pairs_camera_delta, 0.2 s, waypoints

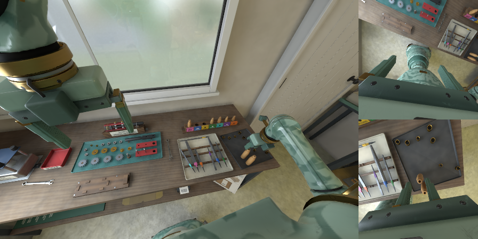R 362 135 600, -4 53 85, 98 -13 12, 36. L -162 28 240, 1 68 73, 95 -23 21, 110. Base. Camera 1349, 0 -69 -73

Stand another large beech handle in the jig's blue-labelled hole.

R: position x=+0 y=+3 z=-2 rotation rx=-0.6 ry=-0.2 rz=-0.2 | L: position x=+0 y=+0 z=+0 | base forward=+0 left=+0 turn_left=+0.0
